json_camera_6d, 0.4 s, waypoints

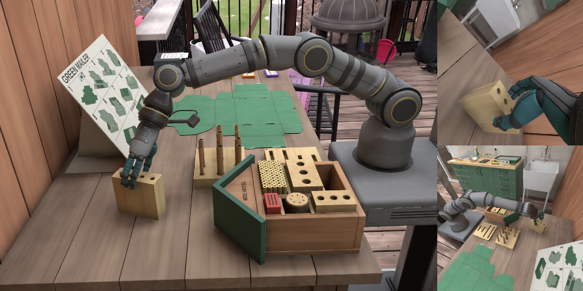R -172 67 846, -23 83 50, -33 42 -85, 50, tips 13 8 105, 18 70 105, 3 70 105. Base. Camera 1400, -3 -87 -49
{"arm": {"position": [-0.172, 0.067, 0.846], "rotation": [0.915, 0.362, -0.177, -0.328, 0.417, -0.848], "gripper": 0.050, "thumb": [0.013, 0.008, 0.105], "index": [0.018, 0.070, 0.105], "middle": [0.003, 0.070, 0.105]}, "base": [0.000, 0.000, 0.000]}

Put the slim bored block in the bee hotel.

{"arm": {"position": [-0.171, 0.067, 0.846], "rotation": [0.915, 0.362, -0.176, -0.328, 0.417, -0.848], "gripper": 0.035, "thumb": [0.013, 0.015, 0.105], "index": [0.018, 0.062, 0.105], "middle": [0.004, 0.062, 0.105]}, "base": [0.000, 0.000, 0.000]}
